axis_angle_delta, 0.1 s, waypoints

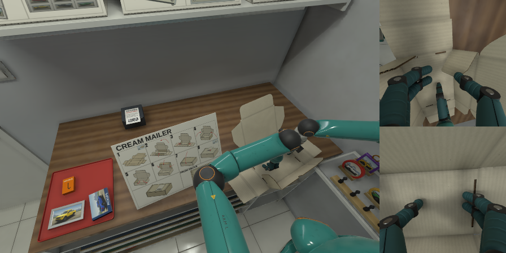R 474 -262 859, 8 0 -100, 21 -98 2, 76, tips 0 -47 145, 12 46 146, -12 46 146. L 452 -121 926, 23 -12 -96, 97 4 23, 42, tips 0 31 145, 12 -28 147, -12 -28 147. Base. Camera 175 320 1605, 62 -20 -76, -29 -96 1

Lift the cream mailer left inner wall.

right position: 0.0 0.0 -1.6; gripper: 8.1; thumb: 0.0 -0.6 0.0; index: 0.0 0.0 0.0; middle: 0.0 0.0 0.1
left position: -2.3 2.8 2.0; rotation: 0.26 -0.66 0.71 3.5; gripper: 5.0; thumb: 0.0 0.5 0.0; index: 0.0 -0.6 0.0; middle: 0.0 -0.5 0.0
base: 0.0 0.0 0.0
